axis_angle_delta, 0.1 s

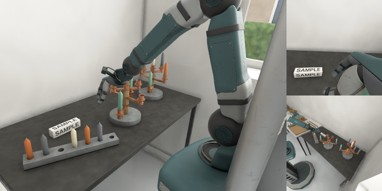R 565 150 974, 15 44 -88, 95 -32 0, 18, tips 15 23 124, 15 70 126, 6 44 74. Base. Camera -144 509 1342, 69 -60 -40, -63 -77 7

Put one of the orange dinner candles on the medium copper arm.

position: -2.0 3.7 -3.2; rotation: 0.00 0.00 1.00 4.5; gripper: 1.9; thumb: 0.0 -0.1 0.0; index: 0.0 0.0 0.0; middle: 0.0 0.0 0.0
base: 0.0 0.0 0.0
